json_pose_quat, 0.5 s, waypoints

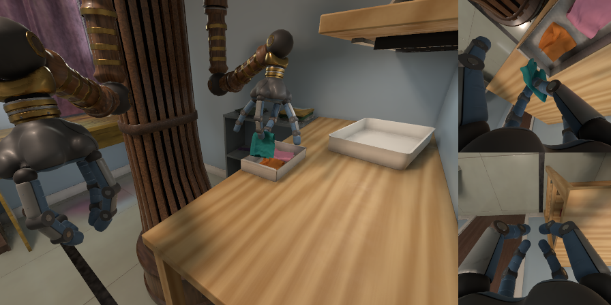R 450 -499 933, 26 0 -96, 67 71 19, 32, tips 0 -26 179, 26 0 179, 0 26 179, -26 0 179. L 461 37 951, 1 -28 -96, -1 96 -28, 0, tips 0 6 180, 116 0 177, 0 -13 180, -116 0 177. Base. Camera 825 -540 1178, -62 68 -40, 75 66 -4
{"right": {"position": [0.450, -0.499, 0.933], "rotation": [0.124, 0.374, 0.918, 0.051], "gripper": 0.032, "thumb": [0.000, -0.026, 0.179], "index": [0.026, 0.000, 0.179], "middle": [0.000, 0.026, 0.179], "ring": [-0.026, 0.000, 0.179]}, "left": {"position": [0.461, 0.037, 0.951], "rotation": [0.003, -0.007, 0.990, -0.142], "gripper": 0.000, "thumb": [0.000, 0.006, 0.180], "index": [0.116, 0.000, 0.177], "middle": [0.000, -0.013, 0.180], "ring": [-0.116, 0.000, 0.177]}, "base": [0.000, 0.000, 0.000]}

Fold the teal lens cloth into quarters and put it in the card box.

{"right": {"position": [0.450, -0.500, 0.934], "rotation": [0.125, 0.375, 0.917, 0.051], "gripper": 0.033}, "left": {"position": [0.457, 0.066, 0.937], "rotation": [0.010, -0.010, 0.990, -0.140], "thumb": [0.000, -0.009, 0.171], "index": [0.116, 0.000, 0.176], "middle": [0.000, 0.009, 0.167], "ring": [-0.115, 0.000, 0.177]}, "base": [-0.001, 0.000, 0.000]}
